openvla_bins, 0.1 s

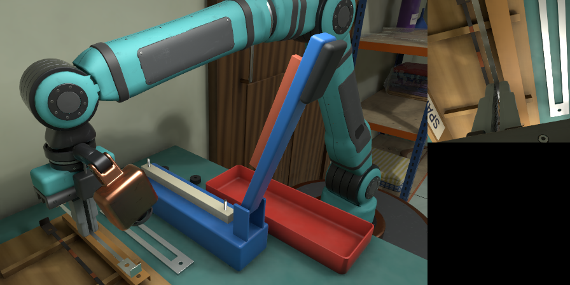R -207 136 541, 0 90 43, 68 -32 66, 5. Camera 442, 0 -90 -43

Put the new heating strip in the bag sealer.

141 118 136 128 128 128 0
